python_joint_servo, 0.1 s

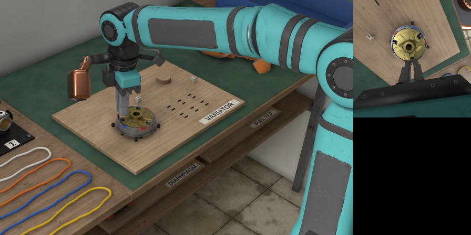R joints 1 -3 112 0 71 -65, 612 -13 76, 0 0 -100, -90 44 0, 9. Camera -175 846 893, 48 -66 -58, -78 -63 7
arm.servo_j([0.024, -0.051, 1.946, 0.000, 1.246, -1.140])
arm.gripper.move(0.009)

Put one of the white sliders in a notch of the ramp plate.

arm.servo_j([0.023, -0.049, 1.952, 0.003, 1.239, -1.139])
arm.gripper.move(0.000)
